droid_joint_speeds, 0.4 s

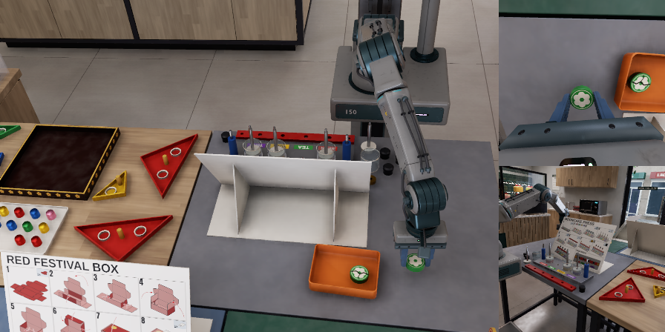R joints 1 61 23 61 -23 62 15, 716 119 56, 0 0 -100, 12 -99 0, 44. Torso joints 528. Base. Camera 1577 4 1202, -69 -20 -69, -19 98 -10

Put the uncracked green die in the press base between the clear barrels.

[0.18, -0.52, 0.21, 1.02, -0.13, -0.39, -0.58, 0.69, 0.000, 0.000, 0.000, 0.000]
